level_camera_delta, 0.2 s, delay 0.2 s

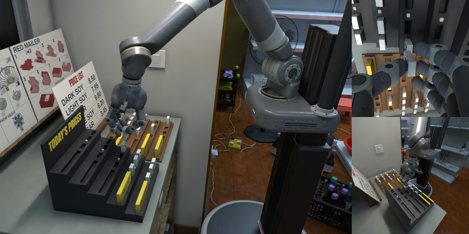R -157 504 880, -17 98 13, -97 -18 13, 9, tips 0 -16 176, 30 13 178, 0 16 178, -30 13 178. Base. Camera 1541, 2 46 89, 100 -4 0

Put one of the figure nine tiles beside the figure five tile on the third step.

R487530462501500501491t500502499i500500500m500498500r500500500 B500500500
